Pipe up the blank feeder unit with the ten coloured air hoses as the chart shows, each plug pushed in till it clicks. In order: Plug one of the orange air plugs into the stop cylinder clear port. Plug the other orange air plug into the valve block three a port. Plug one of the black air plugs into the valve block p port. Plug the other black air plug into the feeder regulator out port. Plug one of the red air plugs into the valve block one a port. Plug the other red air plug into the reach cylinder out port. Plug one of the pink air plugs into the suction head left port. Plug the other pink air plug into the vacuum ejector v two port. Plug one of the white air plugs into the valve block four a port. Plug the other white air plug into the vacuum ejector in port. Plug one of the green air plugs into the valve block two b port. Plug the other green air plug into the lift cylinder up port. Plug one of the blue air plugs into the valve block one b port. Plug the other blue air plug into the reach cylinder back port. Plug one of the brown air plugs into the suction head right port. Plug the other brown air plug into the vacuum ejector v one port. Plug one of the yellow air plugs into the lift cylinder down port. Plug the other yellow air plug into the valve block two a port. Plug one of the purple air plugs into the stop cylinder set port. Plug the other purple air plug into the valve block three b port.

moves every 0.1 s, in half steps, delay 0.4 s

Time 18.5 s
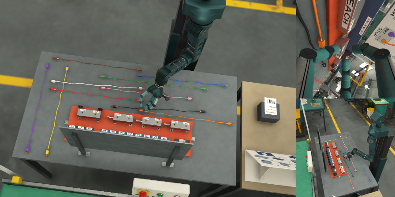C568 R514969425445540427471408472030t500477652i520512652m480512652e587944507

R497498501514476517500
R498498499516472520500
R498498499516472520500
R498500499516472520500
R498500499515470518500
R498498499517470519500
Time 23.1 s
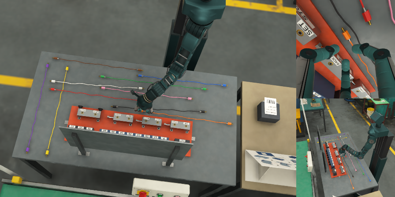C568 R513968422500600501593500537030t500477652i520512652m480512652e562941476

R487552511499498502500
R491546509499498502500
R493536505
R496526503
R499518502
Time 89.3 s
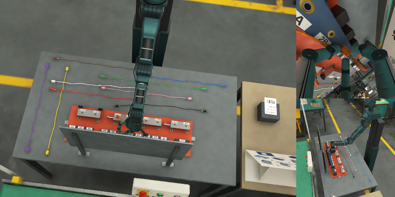C568 R482962381448582476425442468026t500478652i518510653m482510653e509902454

R498500499505500491500t500498501
Rt500501501
Rt500502500
Rt500510499i495497500m505497500
Rt500511498
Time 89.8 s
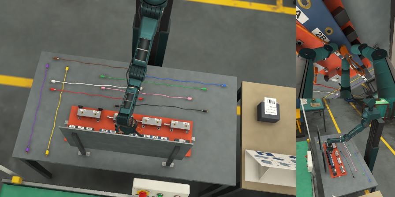C568 R480961380468594487414465463030t500472655i518510653m482510653e500891444

Rt500510498i495497500m505497500
Rt500508499i495497500m505497500
Rt500507499i495497499m505497499
Rt500502499i498499499m502499499
Rt500510494i487492491m514492491
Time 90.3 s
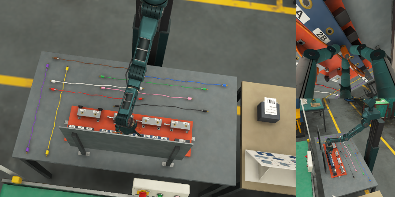C568 R480962380469594487414466463017t500482653i514508653m486508653e500891444

Rt500519488i476486482m525486482
Rt500525484i469482475m531482475
Ri471483477
R500500500
R498502499501500498500
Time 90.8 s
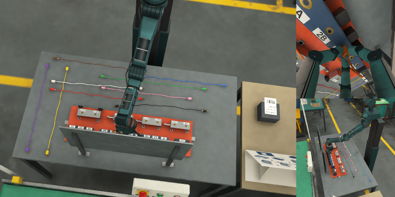C568 R480962380469594487414466463010t500487652i511507652m488507653e500891444

R497506498
R497510498
R496516500
R496520500
R494522499
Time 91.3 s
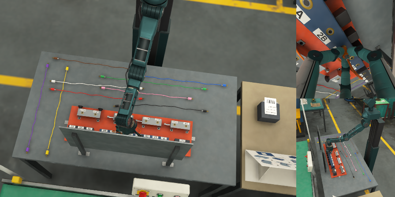C568 R480962380470594487413467463008t500488651i511506652m489506652e499890443

R496526500
R496524500
hold
R496514500
R496508500
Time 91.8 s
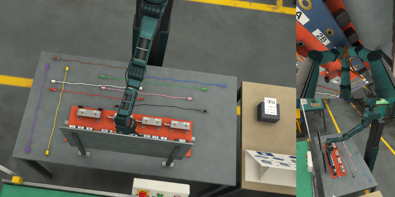C568 R480963380470594487413467463008t500488651i511506652m489506652e499888442

R497502501
R497496501
R498494499
hold
hold
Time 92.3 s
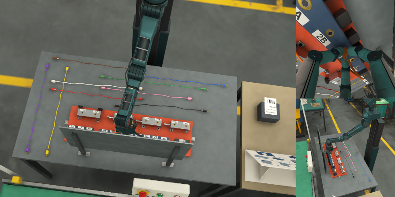C568 R480964380470594487413467463008t500488651i511506651m489506652e499889443

hold
R498500499
R500506500t500518490i477487484m523487484
Rt500506497i492495496m509495496
Rt500499500i501500500m499500500
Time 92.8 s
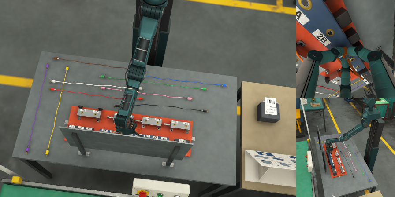C568 R480963380470595488413468462008t500488651i511506652m489506652e499890443

Rt500499500
Rt500499500i501501500m499501500
R499506502t500498500i502501500m499501500
Rt500495500i505503500m496503500
Rt500493500m495503499
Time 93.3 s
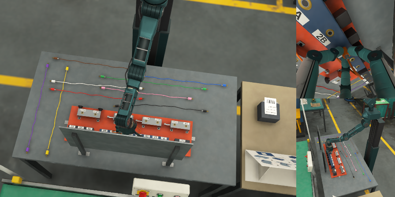C568 R480963380470594487413467463012t500486652i512507652m487507653e499889443

Rt500492501m496502500
Rt500492501
Rt500492502
Rt500493503
Rt500493503
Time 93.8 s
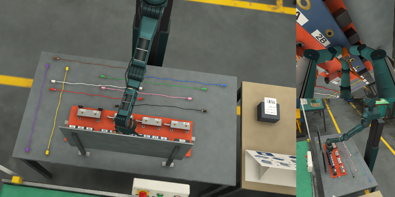C568 R480964380470594487413467463021t500483651i517510652m483510652e499890443

R502504501t500493503
R502504501501500498500t500493503
Rt500493504
hold
R503502502t500490503i503502500m498501500
R510488503t500489503
R515466506500500500500m498501500
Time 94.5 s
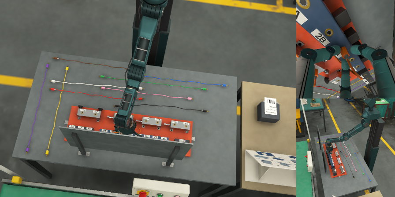C568 R479963380470595487413467463024t500479651i517510652m482510652e499889443

R520442509495500502500t500497501
R522430510489500503500t500505498
R519440511478500506500t500507498
R515454510470498509500t500506498
R513458510466496511500
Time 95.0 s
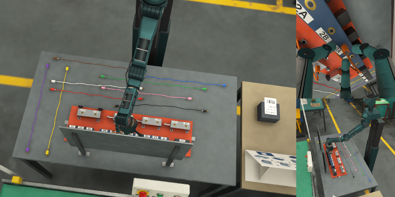C568 R481958380470595487413467463035t500469655i520512652m480511652e500892444

R511454509466492511500
R511456509471486516500
R510462508475480520500
R509468512480476523500
R507476520486476524500
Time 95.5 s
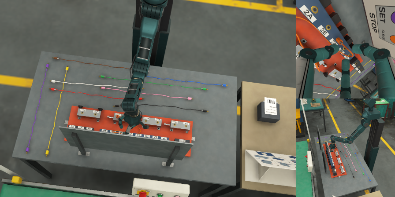C568 R486942383464585461417452471030t500476653i520512652m480512653e506907461

R508488527491476525500
R508498532494474527500
R507506533501474528500
R508508532504474530500
R507510529507476529500
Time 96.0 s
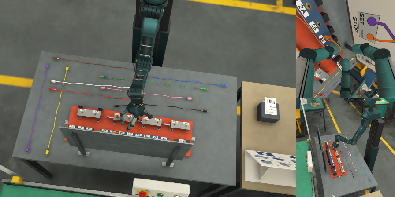C568 R488934386459569440436431465030t500476653i520512652m480512653e511913472

R505512528510476528500
R504512525510476526500
R504514525512476527500
R504512525512476527500
R503512523513476526500
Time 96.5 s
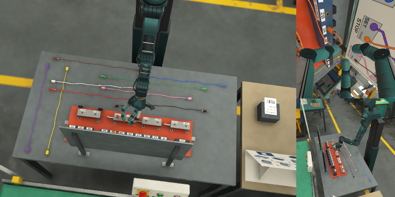C568 R490936394458560432466420450030t500476653i520512652m480512653e514917483

R503512523516478525500
R503512523518478526500
R504512521518478526500
R503510520518478526500
R504510521518478526500
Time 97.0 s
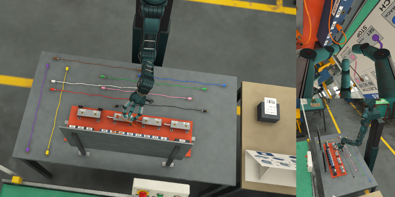C568 R491939401459558430499423436030t500476653i520512652m480512653e516919490

R503510523519478524500
R503510520519478524500
R503510520521480523500
R504512518521480523500
R504510518521480523500
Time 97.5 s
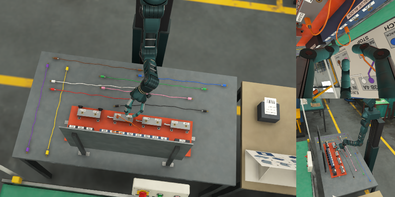C568 R492942407460561431530438428030t500476653i520512652m480512653e517920495

R504510521523480524500
R504510521524482523500
R503512520524482523500
R503512520524480523500
R503512520525482521500
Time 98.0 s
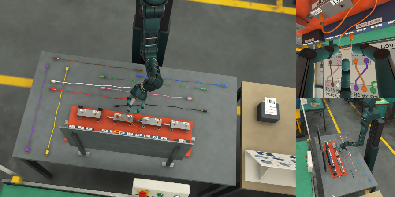C568 R493945412459565436555462426030t500476653i520512652m480512653e518920498

R504510518527482522500
R504512518527484522500
R505514519528484520500
R503514520528484520500
R503514520528484520500
